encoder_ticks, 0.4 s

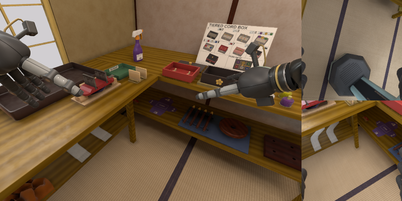R joints -11 87 63 141 -80 8 -140, 461 -327 237, 77 25 -59, 28 -96 -3, 126, tips 0 -75 145, 23 74 147, 0 74 147, -23 74 147. L joints 152 43 -116 106 -60 53 -134, 472 117 290, 9 -45 -89, -58 -75 32, 126, tips 0 76 145, 23 -74 147, 0 -74 147, -23 -74 147. Torso joints 579. Base. Camera 138 -24 471, 79 -21 -58, -26 -97 0
1922,3033,2760,3654,1142,2134,458,126,0,-75,145,23,74,147,0,74,147,-23,74,147,3775,2534,729,3258,1369,2647,526,126,0,76,145,23,-74,147,0,-74,147,-23,-74,147,579,0,0,2048

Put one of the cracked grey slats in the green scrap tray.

1919,3033,2756,3649,1145,2132,453,126,0,-75,145,23,74,147,0,74,147,-23,74,147,3772,2529,726,3252,1369,2649,523,126,0,76,145,23,-74,147,0,-74,147,-23,-74,147,579,5,-5,2059
